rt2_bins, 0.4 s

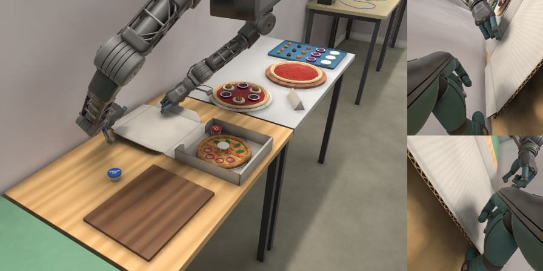R 318 12 16, 59 0 -81, 13 99 10, 30, tips 16 16 107, 16 78 108, 6 43 74, -10 41 66. L 412 246 63, 48 -44 -76, 20 90 -39, 30, tips 16 -16 107, 16 -78 108, 6 -44 74, -10 -41 66. Base. Camera -420 1196 811, 36 -75 -55, -90 -43 0

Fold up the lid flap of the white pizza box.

0 127 128 140 142 123 128 178 128 129 129 128 128 128 128 128 128 128 128 128 152 107 99 115 131 111 177 128 128 128 128 128 128 128 128 128 128 128 128 128 128 128
